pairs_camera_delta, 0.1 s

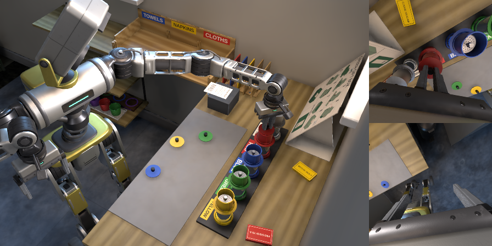R -388 166 1037, 2 69 73, -72 51 -47, 110. L 319 11 1407, 1 69 73, -96 21 -18, 14. Base. Camera 1209, -2 -69 -73

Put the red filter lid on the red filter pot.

R: position x=+0 y=+0 z=+0 | L: position x=+0 y=+3 z=+3 rotation rx=-0.1 ry=+0.0 rz=+0.0 grip=-5 | base forward=+0 left=+0 turn_left=+0.0
